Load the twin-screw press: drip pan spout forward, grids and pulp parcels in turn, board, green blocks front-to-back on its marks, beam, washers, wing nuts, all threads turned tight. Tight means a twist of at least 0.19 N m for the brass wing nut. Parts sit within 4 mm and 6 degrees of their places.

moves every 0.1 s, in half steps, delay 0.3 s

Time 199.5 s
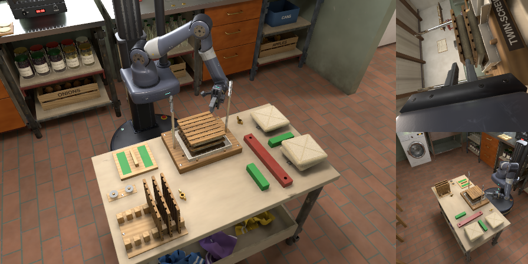C544 R519733527472497404500600497020e505655589

R513494512502496501500
R530496520504490499500
R547502527508484500500
R569508535510478501500
R590514542513472499500
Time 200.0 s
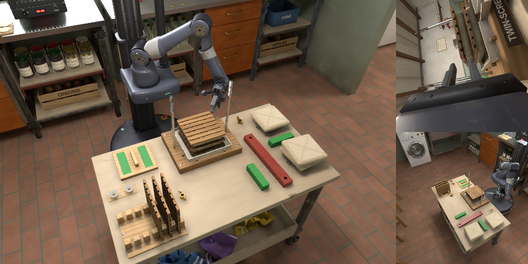C544 R523732530476499403500600499039e505654591

R601522547515468500500
R607526551515464500500
R612526554515462500500
R610524555515464500500
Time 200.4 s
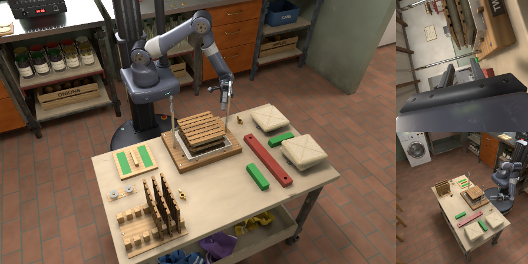C544 R542736539496508400499600508040e506655599

R610524555514464502500
R606524554514464502500
R590524544512468501500
R574522532508474500500
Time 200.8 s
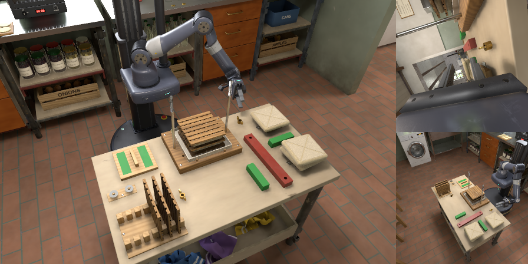C544 R567741551522518404494598518040e508659606

R554518516504482499500
R534516503504488501500
R518510494
R506506493
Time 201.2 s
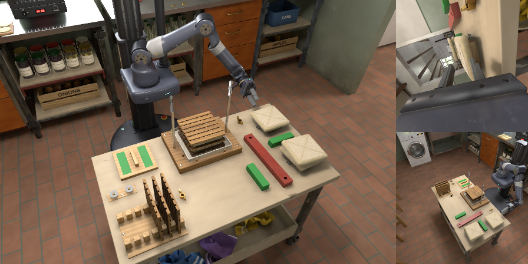C544 R583746559540524412490597522040e510663608

R501502496
hold
hold
hold
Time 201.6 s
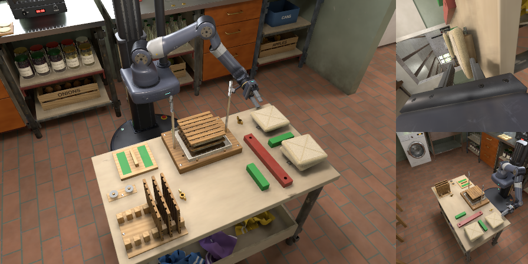C544 R586748558542526413489597523040e511665607

hold
R500502494
R503508488499500498500
R507512479
R511514472499498498500
R513512466
R512508468498500499500
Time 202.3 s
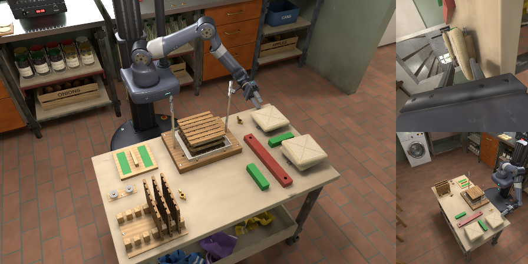C544 R587750556542525413490597522040e512667605

R508502477
R504500485
hold
hold
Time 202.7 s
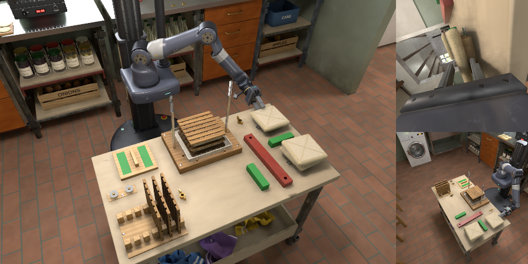C544 R590752550543524413490597521040e514671601

hold
hold
R498498499500500500460
hold
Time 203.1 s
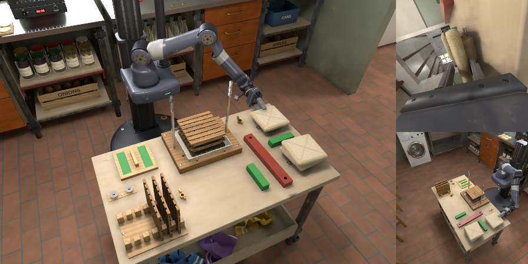C544 R591752548543523413490597521040e514671600

hold
hold
hold
hold
hold
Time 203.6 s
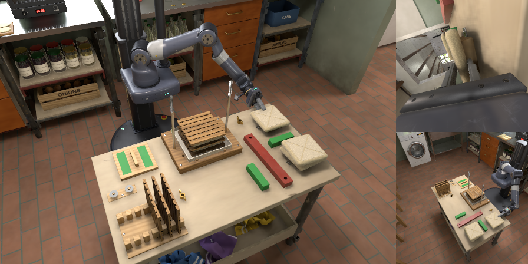C544 R591752548543524413490597521028e514671600

hold
R500494500
R500490500
R500478500
R498468499
R491456502501500498500
R482450504503504497500
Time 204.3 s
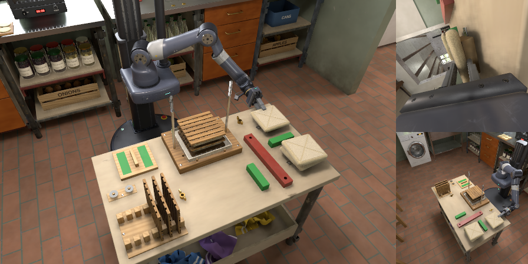C544 R591751548542524413490597522027e513670600

R465444507507510496500
R447442511508514494500
R428444514508518492500
R414450515506520493500
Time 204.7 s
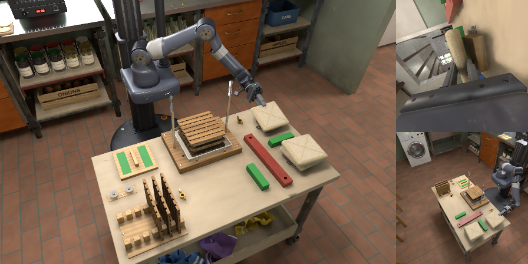C544 R588742548541526413491597525025e509660601

R403450514499520496500
R399452515494520500500
R398452513489520503500
R394450510484518504500
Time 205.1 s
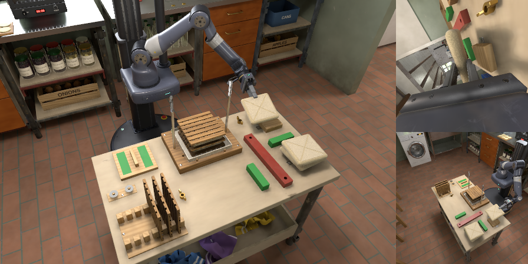C544 R572731552530531410499595532025e500645604

R397448506480516507500
R400446503478516507500
R401446501478514505500
R400446495479510503500
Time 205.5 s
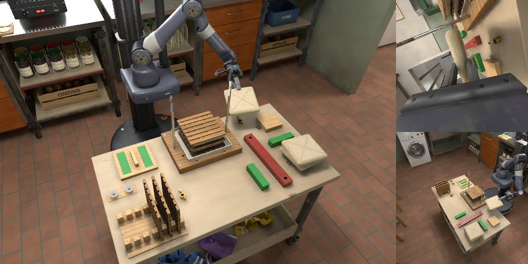C544 R550721554516525404500597525025e491636607

R403452485482508497500
R406456473487506495500
R412464456489500493500
R420472442492496492500
